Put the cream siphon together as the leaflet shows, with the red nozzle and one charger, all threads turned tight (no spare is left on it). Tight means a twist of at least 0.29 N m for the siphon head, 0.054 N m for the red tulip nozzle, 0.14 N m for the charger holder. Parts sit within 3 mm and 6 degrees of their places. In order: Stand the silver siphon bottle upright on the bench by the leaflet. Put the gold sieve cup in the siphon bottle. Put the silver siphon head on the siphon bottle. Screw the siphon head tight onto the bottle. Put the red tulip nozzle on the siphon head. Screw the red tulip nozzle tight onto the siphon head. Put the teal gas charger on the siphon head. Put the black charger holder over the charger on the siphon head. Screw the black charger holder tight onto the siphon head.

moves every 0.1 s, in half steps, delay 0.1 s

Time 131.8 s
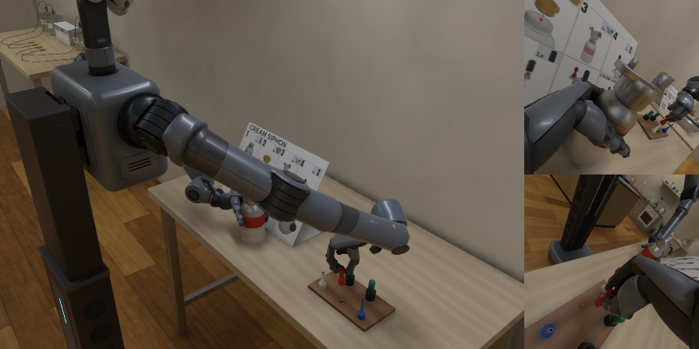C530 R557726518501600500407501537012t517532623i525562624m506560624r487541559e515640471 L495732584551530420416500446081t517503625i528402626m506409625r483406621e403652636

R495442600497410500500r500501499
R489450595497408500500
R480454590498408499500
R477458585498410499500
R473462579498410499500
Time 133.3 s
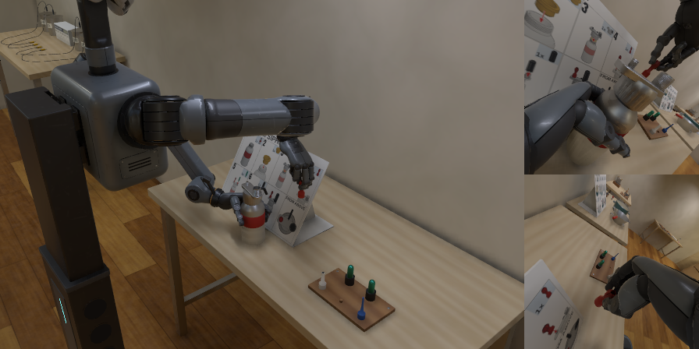C530 R531694579502600501554500416012t517532623i525562624m506560624r487542557e522616519 L495732584551530420416500446081t517503625i528402626m506409625r483406621e403652636

R415474547500410500500
R404476540500412500500
R394476537500412503500
R392480530499420502500
R397484521500432500500
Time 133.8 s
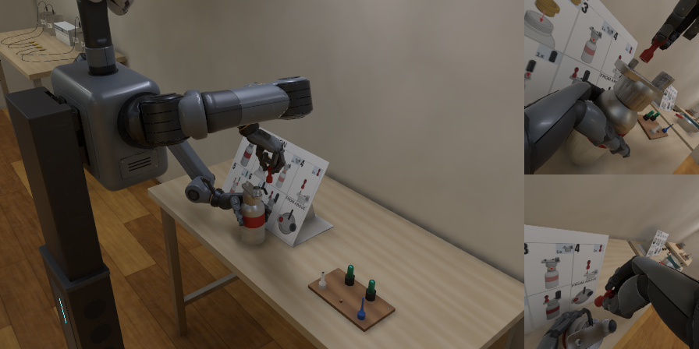C530 R506688591500600500598500482012t517532623i525562624m506560624r487542557e520607523 L495732584551530420416500446081t517503625i528402626m506409625r483406621e403652636

R415490512500450500500e491494521
R438494506499466502500
R466500500499482502500
R490502500502494501500
R500500500
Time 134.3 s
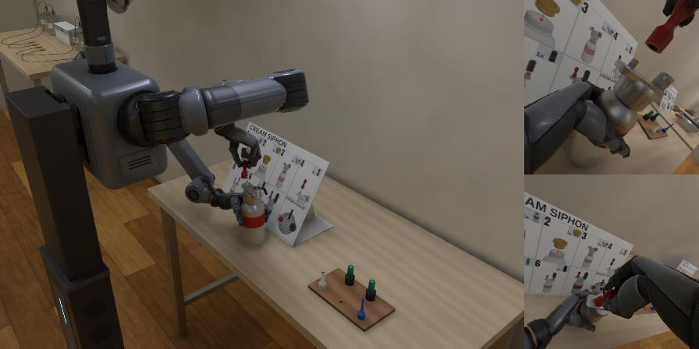C530 R489687593500600499598500517012t517532623i525562624m506560624r487542557e518604528 L495732584551530419416500446081t517503625i528402626m506409625r483406621e403652635

hold
hold
R500500500e489466517
R497500500e479436529
Re469422534
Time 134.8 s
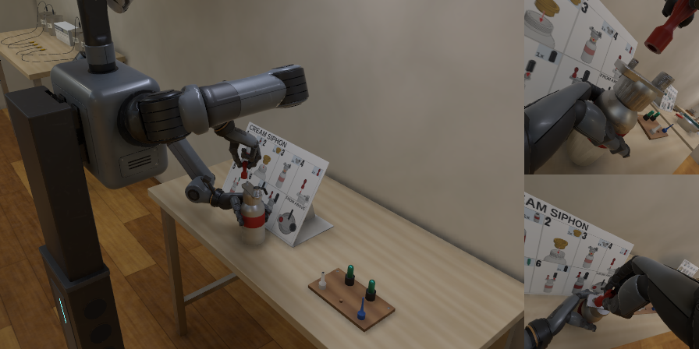C530 R489687593500600500599500517012t517532623i525562624m506560624r487542557e518601529 L495732584551530420416500446081t517503625i528402626m506409625r483406621e403651635

R498500499499500502500e463424532
R498500499e455422533 Lt500493501i501505501r500503500
Re446424534
Re441432534 Lt500492502i501506501m500503500r500503500
R498500499e436438533 Lt500492501i501506500
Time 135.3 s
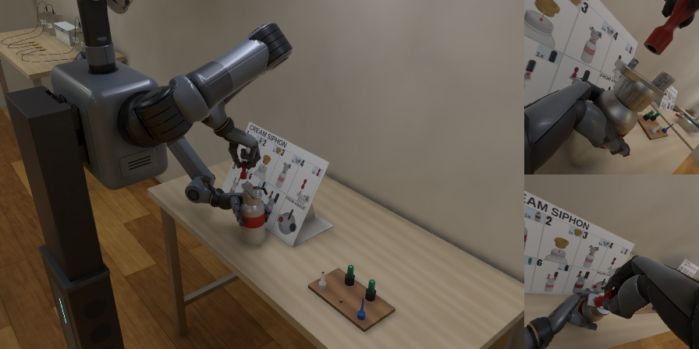C530 R489687593499600500599501517012t517532623i525562624m506560624r487542557e507581538 L495732584551530420416500446079t517502625i528403626m506409625r483407621e403652635

Re431442534
Re425448531
Re447466521 Lt500492500i501502500m500504499r500504500
Li501502500m500505499
Lt499492500i501503500
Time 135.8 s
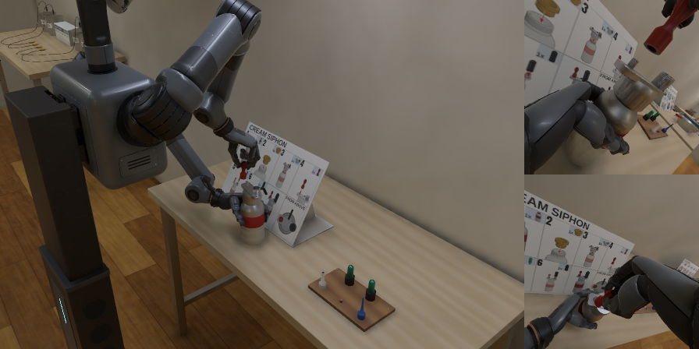C530 R489686594500600500599500517012t517532623i525562624m506560624r487542557e490567545 L494732584551530420416501446074t517499625i528407625m506410625r483407621e403652635

Lt499492500i501504500m500506499r500505501
R500500500498498499500 Lt499491500i501504500m500506500r500505501
Li501504500m500507500r500505500
R500502500501500496500 Li501503500r500504500
R502504501504500493500 Li501502500r499504500
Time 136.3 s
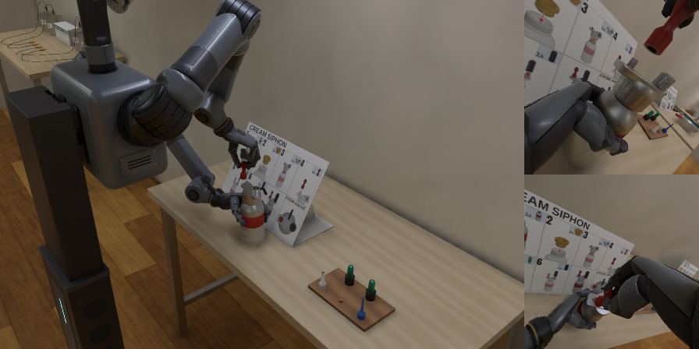C530 R489687594500600500598500518012t517532623i525562624m506560624r487542557e489567546 L495732584551530420416501446069t517497624i527411625m506412625r483409621e403652635

R502506501502500491500 Li501501500r499504500
R502508501502500491500 Lt500491501i501501501r499504500
R502508501504500493500 Li502501501r499504500
R503508503504500493500 Li502501500r499504500
R502508501502500494500 Li502502500r499504500
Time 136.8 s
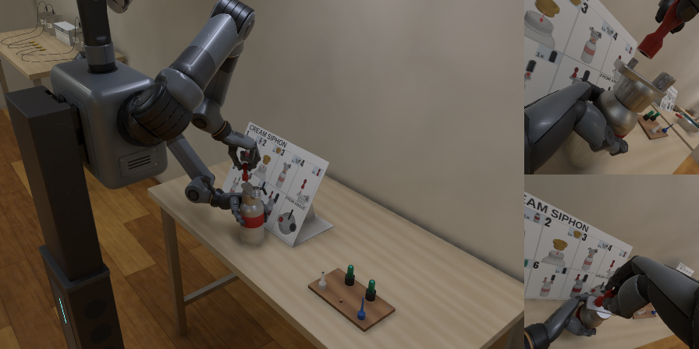C530 R490688594508600503598492518012t517532623i525562624m506560624r487542557e486568549 L495732584551530420416501446070t517497624i527410626m506413625r483409621e403652635

R502510501502500494500 Li502502500r499504500
R500512500 Li502502500r499504500
R500512500e510516503 Li502502500r499504500
R501512498e518520500 Li502501500r499504500
R503510500e520520498 Li502501500r499504500
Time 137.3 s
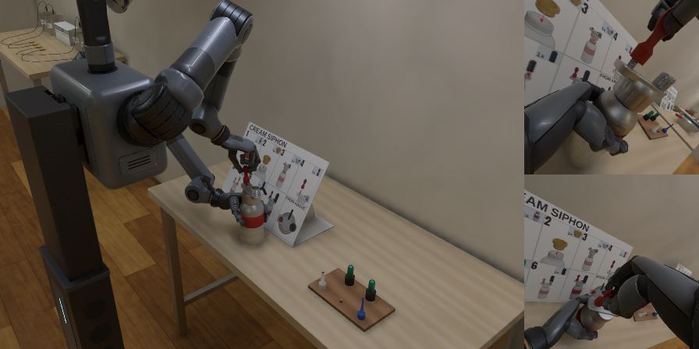C530 R490691594511599504598488518012t517532623i525562624m506560624r487542557e485571552 L494732584551530420416501446069t517497624i527411625m506413625r483409621e403652635

R500510500 Li502501500r499504500
R500510500 Li502501500r499504500
Li502501500r499504500
R498498499 Li502501500r499504500
R500498497t501511497i499492498r500501499 Li502501500r499504500
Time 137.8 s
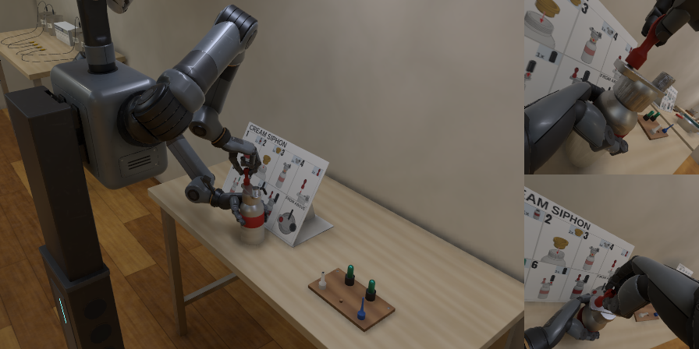C530 R490693595511599504598488518012t517533623i525562625m506560624r487542557e487574552 L495732584552530420416501446069t517497624i527411625m506412625r483409621e403652635

R500500497 Li502501500r499504500
Li502501500r499504500
Li502501500r499504500
Li502501501r499504500
R500500497500504500500 Li502501501r499504500
R500500497498518499500 Li503502500r499504500
R500502500498536499500 Li503502500m499506499r499504500
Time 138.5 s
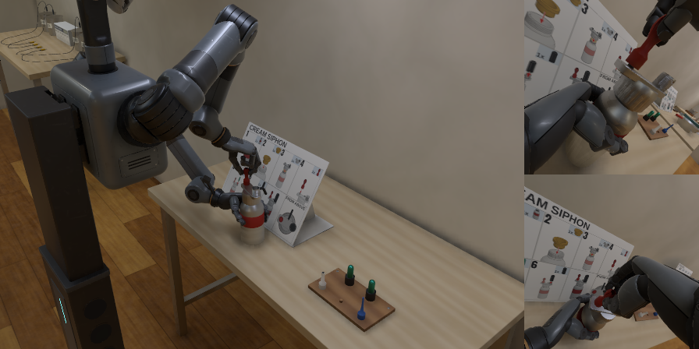C530 R490693595511599504598488517012t517533623i525562625m506560624r486543556e487574551 L495732584552530420416501446070t517497624i527410625m506412625r483409621e403652635

R500502503500566500500e526554509 Li503502500m499506499r499504500
R501502506500594500500e542582506 Li503501500m499506499r499504501
R505502504499608502500e536590506 Li503501500r499504501
R504502501497610500500 Li503502500r499504500
R504500501497610500500 Li503502501m499506500r498503500
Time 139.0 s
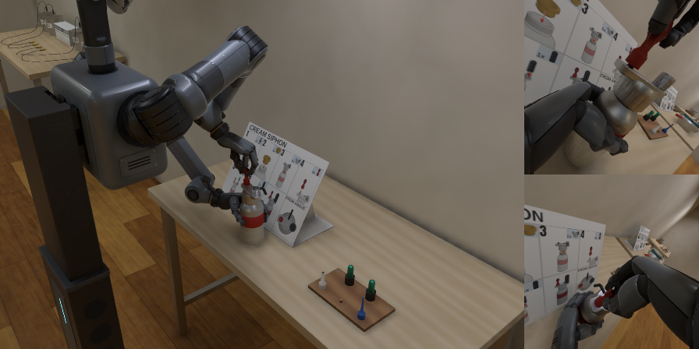C530 R490693595511599496587488453012t517532623i525562625m506560624r486543556e493589554 L494732584552530420416501446069t517497624i527410625m506412625r483408621e403652635

R503500503500610500500 Li503501501m499506500r498503500
R504502501500610500500 Li503501500m499506499r498504500
R506500499498610499500e520552488 Li503502500m499506499r498504500
R507500498497610500500 Li503503500m499506499r498504500
R507500498499610502500 Li503502500m499506499r498504500
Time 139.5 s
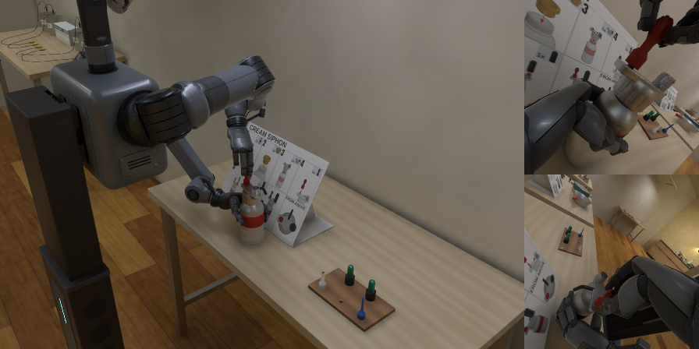C530 R490693595503599488506488401012t517532623i525562625m506560624r486543556e497606553 L495732584552530420416501446069t517497624i527410625m506412625r483409621e403652635

R507500498500610500500 Li503502500m499506499r498504500
R507498498500610500500 Li503501500m499506499r498504500
R505498497500610500500 Li503501501m499506500r498504500
R505498497500610500500 Li503501501m499506500r498504500
R505496497500610500500 Li503502501m499506500r498504500
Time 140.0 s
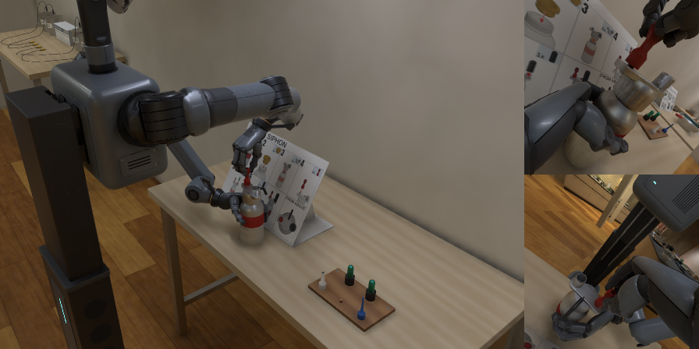C530 R491693595492599491419489442012t516532623i525562625m506560624r486543556e511613539 L495732584551530420416501446069t517497624i527410625m506412625r483409621e403652635

R504496498502610501500 Li503503500m499506499r498504500
R503496497502610501500 Li503503500m499506499r498504500
R501496496502610501500 Li503503500m499506499r498504500
R500496497502610501500 Li503502500m499505499r498504500
R500496497501610498500 Li503502500m499505499r498504500
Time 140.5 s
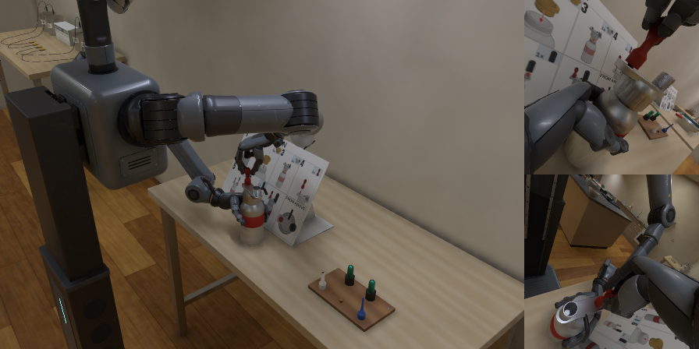C530 R491694594489599502408489538012t517532623i525562625m506560624r486543556e524611510 L495732584551530419416500446069t518497624i527410625m506413625r483409621e403651635

R497496500501610498500e504434449 Lt498491500i503502500m499505499r498504500
R493496502503610500500 Li503502500m499506499r498504500
R492496504502608501500e480392553 Li503502500r498504501
R495494503502608501500e473412574 Li503502501m499506500r498504501
R500494500501610498500t502512496m500496499e482470563 Lt499492501i503502501m499506500r498504500
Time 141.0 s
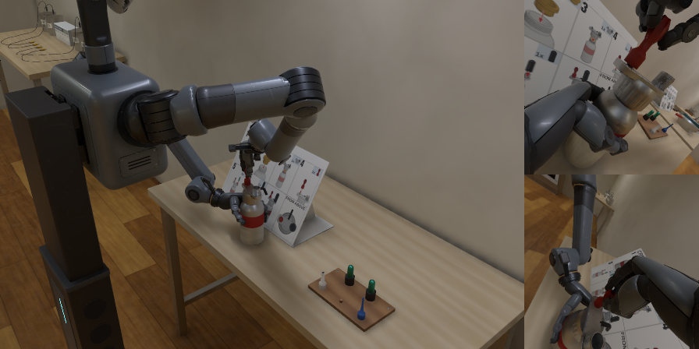C530 R490694594495599511484489598012t516532623i525561625m506560624r486543556e524593504 L495732584551530419416500446068t517496624i527411625m506413624r483409621e404651635

R501496496498608496500e498534543 Li503502501m499506500r498503500
R498498493497610497500 L500500497i503503500m499506499r498503500
R497500495497610497500 Li503503500m499505499r498503500
R496500499497608497500e472554591 Li503503500m499505499r498503500
R495500503498608499500 Li503502500m499505499r498503500
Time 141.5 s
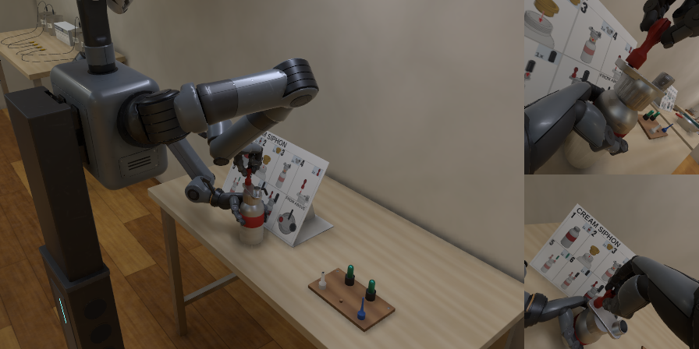C530 R491693594507599509575489565012t517532623i525561625m506559625r486543556e521597520 L495732584551530420416500446069t517497624i527410625m506413625r483409621e403651635

R495502503498610499500e461550582 Li503502500m499505499r498503500
R496502502498602499500 Li503502500m499505499r498503500
R497502500498564499500 Li503502500m499505499r498504500
R497500500 Li503502501m499506500r498504500
Re497498503 Li503501501m499506500r498504500
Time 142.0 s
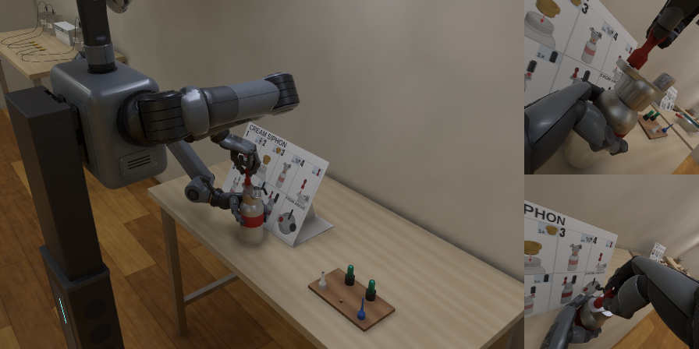C530 R490693595512599500598488484012t517532623i525561625m506559625r486543556e513610537 L494732584551530420416501446069t517497624i527411625m506413625r483409621e403651635

R501500498 Li503502501m499505500r498504500
R501502498500500500500 Li503502500m499505499r498504500
Rt502509498i500494498m500497499 Li503503500m499505500r498504500
Rt501503499i500498499m500499499 Li503502500m499505500r498504500
R502500501t500499500i500501500m500501500 Li503502500m499505499r498504500
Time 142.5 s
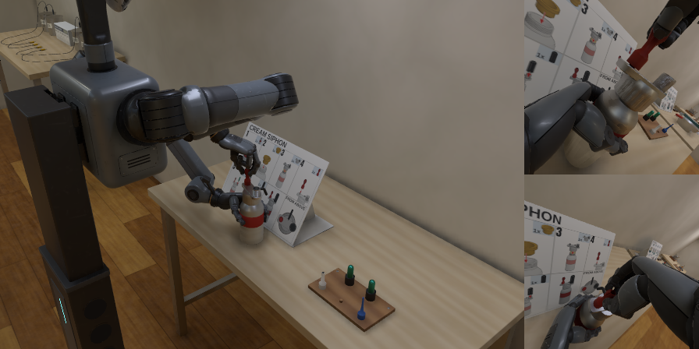C530 R490693594512599500598488483012t517532623i525561625m506559625r486543556e512610538 L494732584552530420416501446069t516497624i527410625m506413625r483409621e404651635

Rt500499500i500501500m500502500 Li503502500m499505499r498504500
R501500498500496500500t500499500i500502500m500502500 Li503502500m499505499r498504500
R501500498500488500500t500498500i500503500m500503500 Li503502500m499505499r498504500
R501500498500474500500t500494500i501507500m500507500r500499502 Li503501500m499505499r498504500
R503500500502442501500t500490500i501508500m500509500r500499505e517460473 Li503501501m499505500r498504500
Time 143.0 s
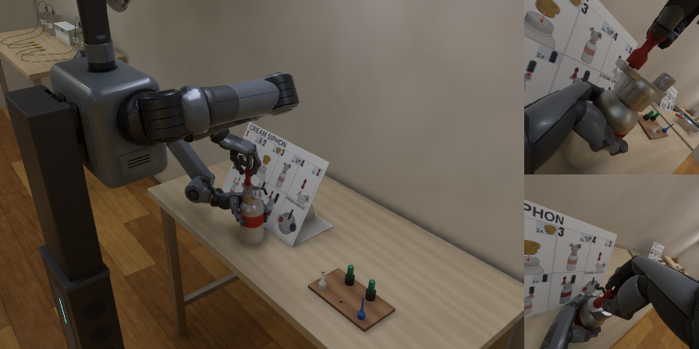C530 R490693595512599500598488487017t517529623i525564625m506562624r486543556e513609537 L494732584551530420416501446069t516497624i527411625m506413625r483409621e404651635

R501500498500410503500t500491500r500499505 Li503501501m499505500r498504500
R503498497500392503500t500497500i500502500m500504500r500499505e534442427 Lt500491501i503502501m499505500r498504500
R503498497500390503500t500501500r500499505e533444416 Li503503500m499505500r498504500
R503500497500390503500r500499505e528452409 Lt501491501i503503500m499505500r498504500
R502500501500390503500 Li503502500m499505500r498504500
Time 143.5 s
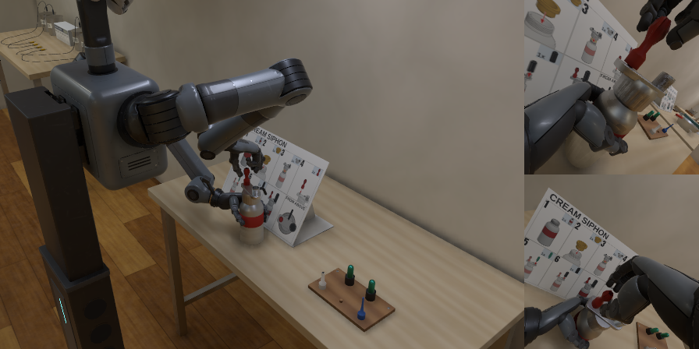C530 R490693595508599507579489560034t517521623i526571625m506571624r487541563e519597523 L494732584552530420416501446070t516497624i528410626m506413625r483409621e403652635

R502498501499390502500e516474417 Li503502500m499505499r498504501
R502498501499388502500 Li503502500m499505499r498504501
R504500501499388502500 Li503502500m499505499r498504500
R506502499499390502500 Li503502500m499505499r497503500
R504500501500388500500 Li503501500m499505499r497503500
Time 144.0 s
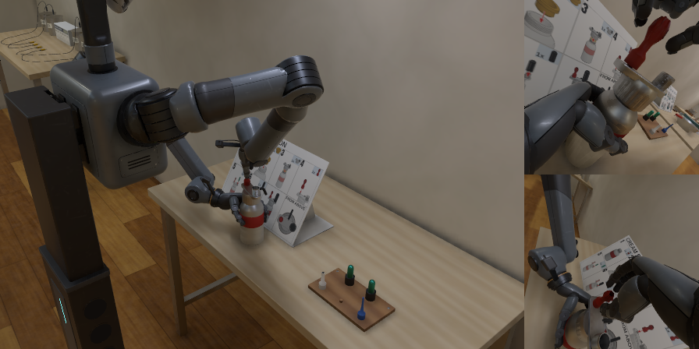C530 R490693595499600508490492599032t517522623i526571625m506571625r487541566e524591504 L494732584551530420416501446069t516497624i527411625m506413625r483409621e403652635

R503500503498388499500 Li503501500m499505499r498503500
R502500504498388499500 Lt502491501i503501501m499505500r498503500
R501500506500390500500 Li503502501m499506500r498503500
R499500504500390500500 Li503502501m499506500r498503500
R497500503498390499500 Li503503500m499505499r498503500
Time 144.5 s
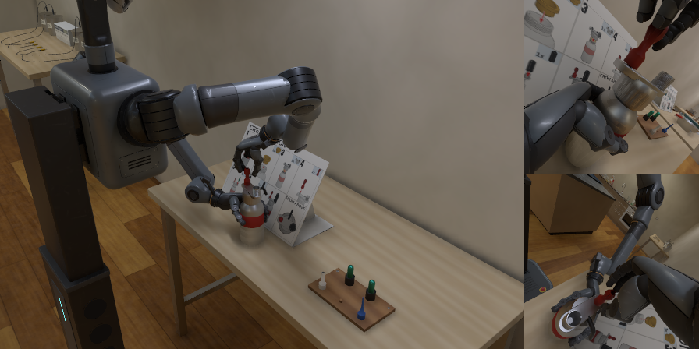C530 R491694594494600502410494543032t517522623i526571625m506571625r487541566e523599514 L495732584552530420416501446070t517497624i528409625m506412625r483409621e403652635

R497500503500388497500 Li503503500m499505499r498503500
R496500505501390498500 Li503503500m499505499r498503500
R496500505501388498500 Li503502500m499505499r498503500
R495500503503390497500 Li503502500m499505499r498503500
R495500503503390497500 Li503502500m499505499r498503500
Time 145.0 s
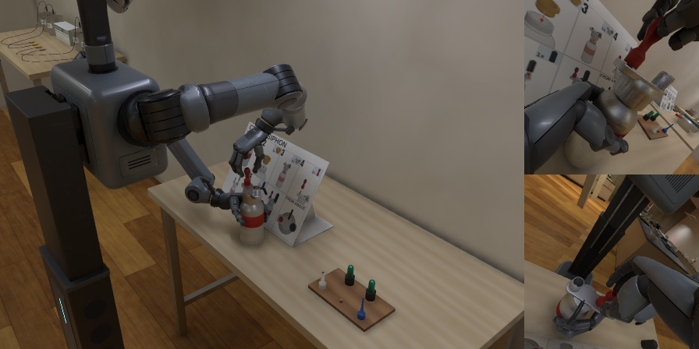C530 R491694594496600497416495445032t517522623i526571625m506571625r487541566e512605538 L494732584552530420416501446069t517497624i527410625m506413625r483409621e403652635

R494500501503390497500 Lt500491501i503502501m499505500r498503500
R496500499501390498500e449468546 Li503502501m499505500r498504500
R497500500501388498500 Li503502501m499505500r498504500
R497500500503388500500 Li503503500m499505499r498503500
R496500499504390501500 Li503503500m499505500r498503500
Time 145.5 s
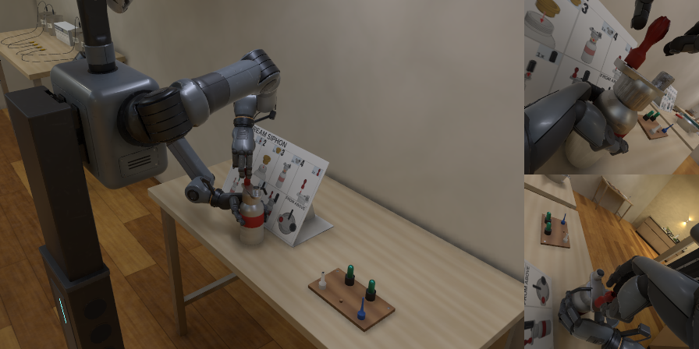C530 R491694594501600497503497400032t517522623i526571625m506571625r487541566e499599552 L494732584552530420416501446070t517498624i528410626m506413625r483409621e403652635

R496500499504390501500 Li503503500m499505500r498503500
R498500499503390500500e479442501 Li503502500m499505499r498504500
R498500499503392500500 Li503502500m499505499r498504500
R498498499502390501500 Li503502500m498505499r498504500
R498498499502390501500 Li503502500m498505499r498504500
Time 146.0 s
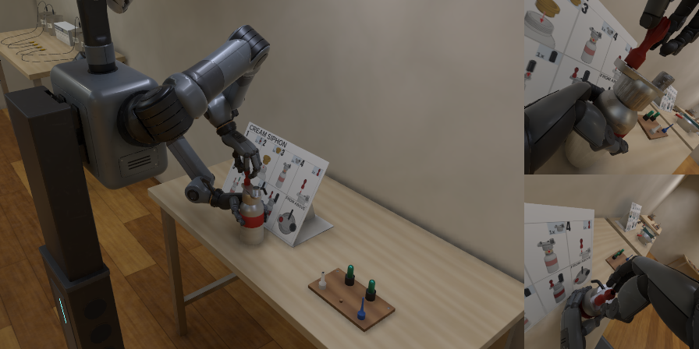C530 R491694595502600500587498450032t517522623i526571625m506571625r487541566e494584552 L494732584551530420416501446070t517498624i527410625m506413625r483409621e403652635

R498500499502398501500 Li503502500m498505499r498504500
R498500499502436501500 Li503501501m498505500r498504500
R500498500500476500500 Li503501501m498505500r498504500
Li503502501m498505500r498504500
R502500501500502500500 Li503503500m498505499r498504500
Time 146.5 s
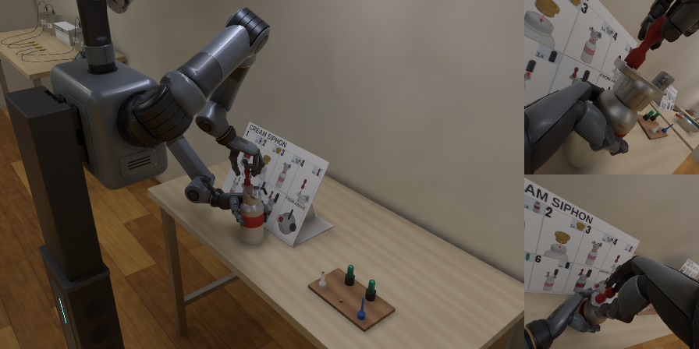C530 R490694594500600500598500518032t517522623i526571625m506571625r487541566e494575547 L494732584551530420416501446070t517497624i528409625m506412625r483409621e403652635

Rt500502500i500497500m500497500 Li503503500m498505500r498504500
Rt500508500i499491500m500492500 Li503503500m498505500r498504500
Rt500511500i499488500m500488500 Li503502500m498505499r498504500
R500500500500502500500t500511500i499494500m500493500 Li503502500m498505499r498504500
Rt500503500i500501499m500495500 Li503502500m498505499r498504500
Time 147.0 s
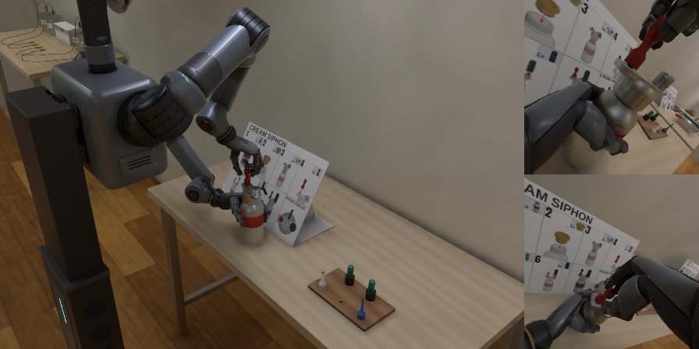C530 R491694594500600500598500518020t517528623i525564625m506564625r487541566e494575547 L494732584551530420416501446070t516498624i527410625m506413625r483409621e403652635

R499500502500502500500i500496498m500500499 Li503501501m498505500r498504500
R500500500500504500500t501504498i499491498m500498499r500500498 Li503501501m498505500r498504500
R498500499500516500500t501509497i499489498m500495498r500500497 Li503502500m498505499r498504500
R498500499500534500500t501511497m500495498e494512511 Lt502491501i503503500m498505500r498504501
R500500500500566500500t502512496i499490497r500500497 Li503502500m498505500r498504501
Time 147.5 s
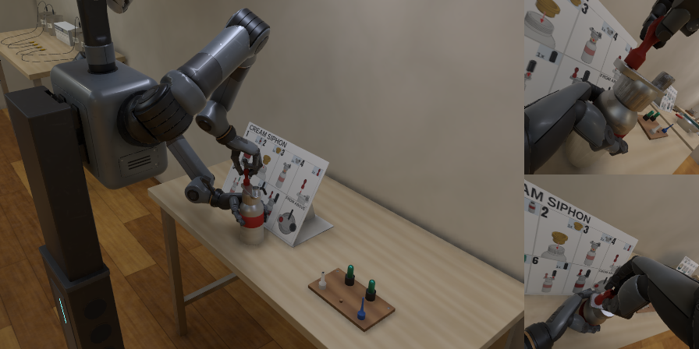C530 R490694595500600500599500512013t517531623i525562625m506559624r487541565e494576548 L494732584552530420416501446070t516498624i528410625m506413625r483409621e403652635

R502500501497594500500t502512497r500500497 Li503501500m498505499r498504500
R502500501497606500500 Li503502500m498505499r497503500
R502500501499610502500m500497499r500500497 Li503502500m498505499r497503500
R501500498500610500500 Li503502501m498505500r498503500
R501502498497608500500 Li503501501m498505500r498503500
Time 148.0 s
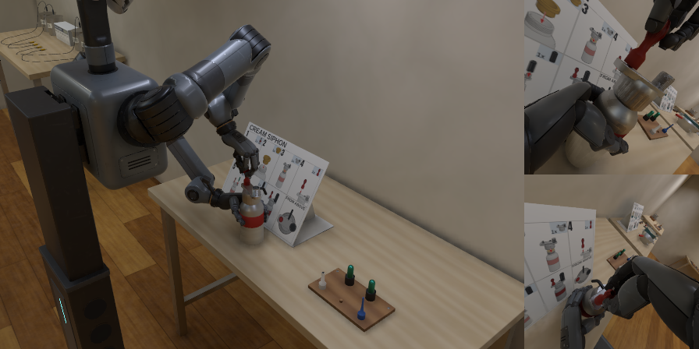C530 R490694595500600500576500435012t516531623i525562625m506558623r487541561e495587552 L494732584552530420416501446070t517498624i527411625m506413625r483409621e403652635

R501500498499608502500r500501497e521546494 Li503502500m498505499r498503500
R503500500500608500500 Li503503500m498505499r498503500
R503500500500610500500 Li503503500m498505499r498503500
R503500500499608502500 Li503502500m498505499r498503500
R504500498499608502500t503512497r500501499 Li503502500m498505499r498503500
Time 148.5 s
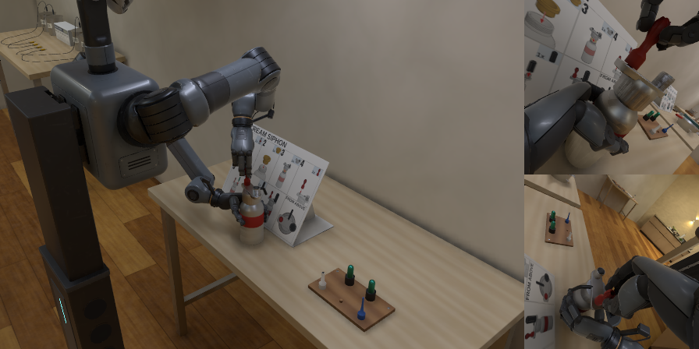C530 R490694595501600500485500401012t516531623i525562625m506558624r487542557e501600549 L494732584552530420416501446070t517498624i527410625m506413625r483409621e403652635

R503500500500608500500 Li503501501m498505500r498503500
R501500498500610500500e552498434 Li503501500m498505500r498503500
R501500498500610500500 Li503502500m498505500r498503500
R501498498500610500500 Li503503500m498505499r498503500
R501498498502608501500 Lt500491500i503502500m498505499r498504500
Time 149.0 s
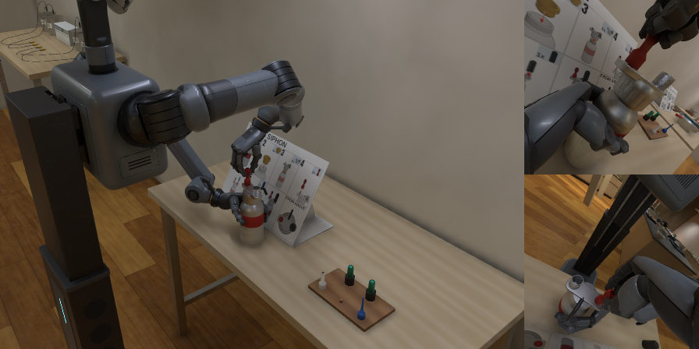C530 R491694595501600499408500461012t516531623i525562625m506558623r486543556e514602535 L494732584552530420416501446070t517498624i527410625m506413625r483409621e403652635

R501498498502608501500 Li503502500m498505499r498504500
R500498497500610500500e526466418 Li503502501m498505500r498504500
R498498499501610498500 Li503501501m498505500r498504501
R498498499501608498500 Li503501501m498505500r498504501
R496498499503608500500 Li503502500m498505500r498504500
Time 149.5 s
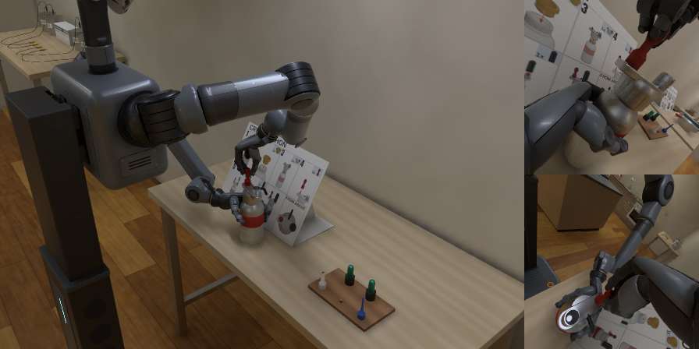C530 R491694595500600498418501557012t516531623i525562625m506558623r486543556e522596514 L495732584551530420416501446069t517497624i527410625m506413625r483409621e403652635

R496498499503610500500 Li503503500m498505500r498503500
R496496499501608498500 Li503503500m498505500r498503500
R496496502501608498500 Li503502500m498505499r498503500
R499496502501610498500t504513496e474472551 Li503501500m498504499r498503500
R500496497500610497500e499524530 Li503501500m498504499r498503500
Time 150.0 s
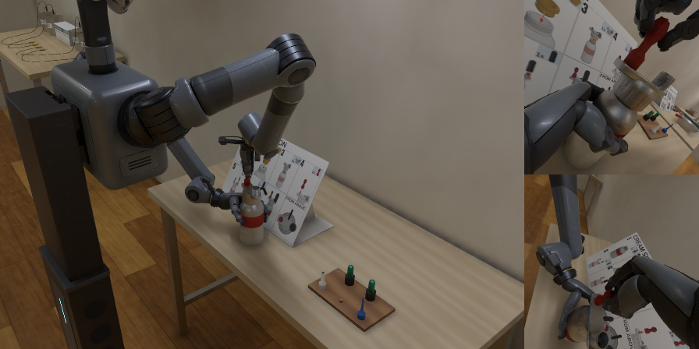C530 R490694595499600500505500600012t516531623i525562625m506557623r486543556e518581517 L494732584552530420416501446069t517497624i527411625m506413625r484410621e403652635

R499498492498608496500e510556526 Li503502500m498505499r498503500
R500498490495608496500 Lt500492501i503502501m498505500r498503500
R498498493497610497500 Li503502501m498505500r498503500
R496498499498606496500e475536568 Li503502501m498505500r498503500
R496498499498590496500 Li503503500m498505499r498503500
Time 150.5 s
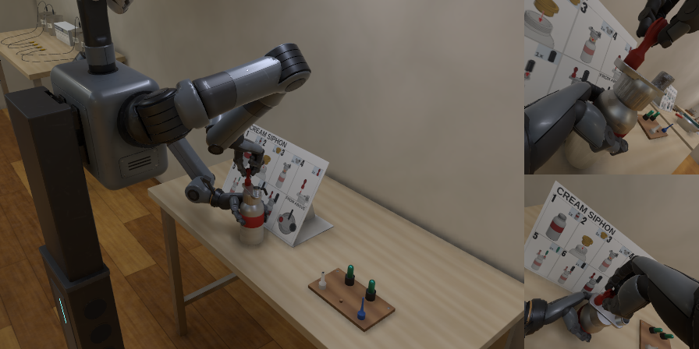C530 R491694594498600500588501548012t517531623i525562625m506557623r486543556e516591527 L495732584551530419416501446069t517497624i528410625m506413625r484409621e403652635

R498498499497574497500e477526543 Li503503500m498505499r498503500
R500498497497556497500 Li503502500m498504499r498503500
R500498497498540499500 Li503501500m498504499r498503500
R500500497498524499500 Li503501500m498504499r498503500
Rt508512497i499493498m500494498 Li503502500m498505499r498503500
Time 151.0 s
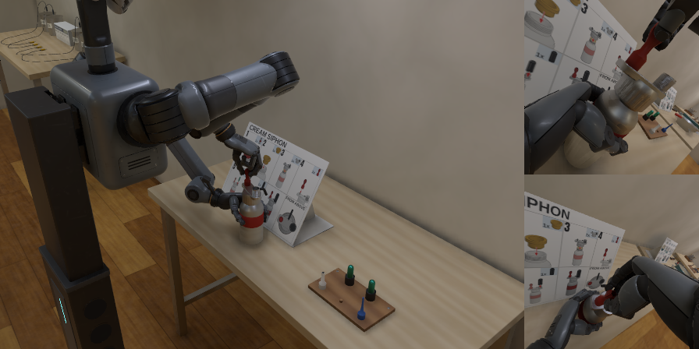C530 R490694595500600500599500487012t514532623i525560625m506559624r486543556e512598537 L494732584551530419415501447069t516497624i527411625m506413625r483409621e403652635

Li503502500m498505499r498503500
Li503501500m498505499r498504500
Li503501501m498505500r498504500
Rt507513496i499491497m500498499 Li503501501m498505500r498504500
Li503502501m498505500r498504500
R503500500 Li503503500m498505499r498503500
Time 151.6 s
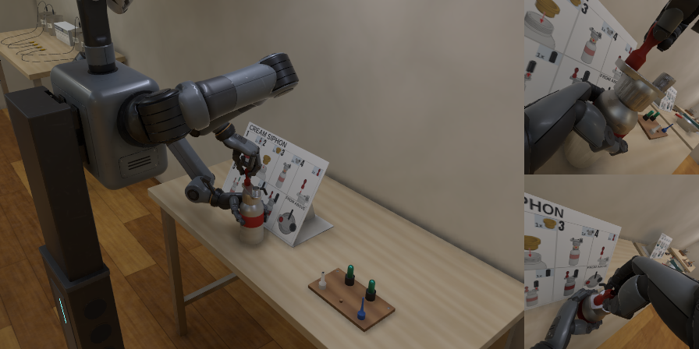C530 R490694594500600499599500483011t516531623i525562625m506557623r486543556e511598538 L494732584551530419415501447069t516497624i528410626m506413625r483409621e403652635

Li503503500m498505499r498503500
Lt501491501i503503500m498505499r498504500
Li503502500m498505499r498504500
Li503502500m498505499r498504500
Rt503506499i500495499m500499500 Li503502500m498505499r498504500
Rt500499500i500499500m500499500 Li503502500m498505499r498504500
Ri500501500m500501500 Li503502500m498505499r498504500
R500500500500502500500t500499500i500502500m500502500 Li503502500m498505499r498504500
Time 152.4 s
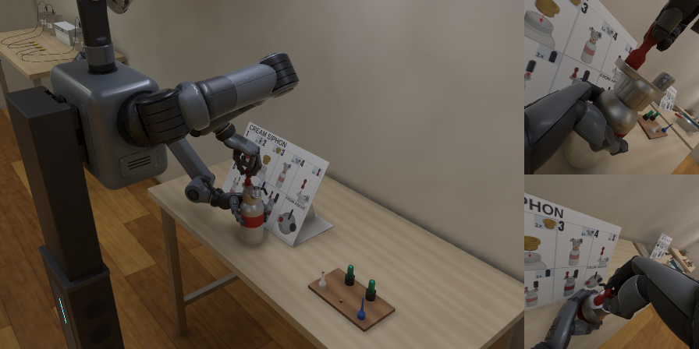C530 R491694594500600499599500483013t516531623i525562626m506557624r486543556e511598538 L494732584551530419415501447069t517497624i527410625m506413625r483409621e403652635

R500490500t501499500i500502500m500503500 Li503501500m498505499r498504500
R500474500t501498500i500503500m500504500 Li503501501m498505500r498504500
R501460498t501491500i501509499m500511500r500499504 Li503502501m498505500r498504500
R501452498500498500500t500487500i501513499m500516501r500499505 Li503502501m498505500r498504500
R500460500t500488500i501512499m500515501r500499505 Li503503500m498505499r498504500
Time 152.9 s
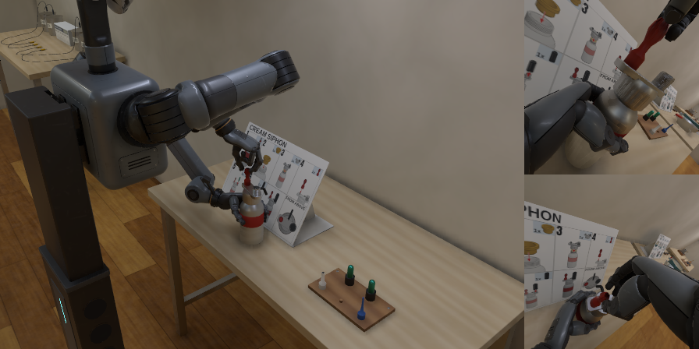C530 R491689594500600499598500482021t517527623i525567625m506562624r486542557e512596537 L494732584551530420416501446069t517497624i528410625m506413625r483409621e403652635

R500480500500500500500t500494500r500499506 Li503503500m498505499r498504500
Ri500502500m500504500r500499505 Li503503500m498505499r498504500
Rt500499500r500499504 Li503502500m498505499r498504500
Rm500501500r500500502 Li503502500m498505499r498504500
Li503501500m498505499r498504500
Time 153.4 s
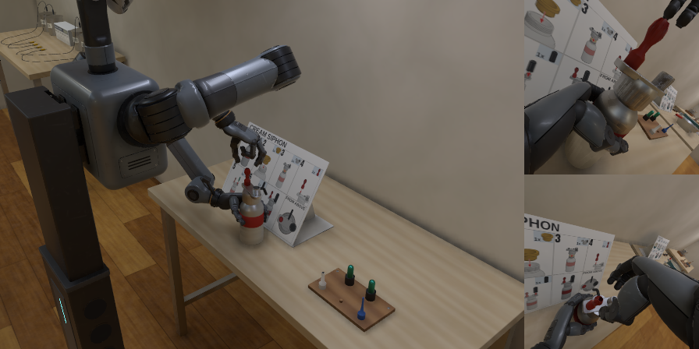C530 R491684594500600500599500483046t517516623i526578625m506577624r487540566e512593535 L494732584552530420416501446069t517497624i527411625m506413625r483410621e403652635

Rr500500501 Lt500491501i503501501m498505500r498504500
Rt500497501i500504501m500496498 Li503501501m498505500r498504500
Rt500489502i501513502m500480488 Li503502500m498505499r498504500
Rt500479500i502521500m500472473 Li503503500m498505499r498504500
Rt500476498i502522498m500472459 Li503503500m498505499r498504500
Rt501482497m500485464 Li503502500m498505499r498504501
Ri501507498 Li503502500m498505499r498504501
